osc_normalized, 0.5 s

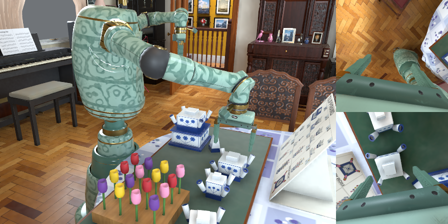R 476 -441 132, -2 2 -100, -87 49 3, 110. L 347 340 317, 0 0 -100, 1 -100 0, 110. Base. Camera 219 -1314 568, 3 94 -34, 100 -3 1

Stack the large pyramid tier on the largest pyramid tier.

[0.012, -0.023, -0.111, 0.000, 0.000, 0.000, -1.00, 0.000, 0.000, 0.000, 0.000, 0.000, 0.000, -1.00, 0.000, 0.000, 0.000]
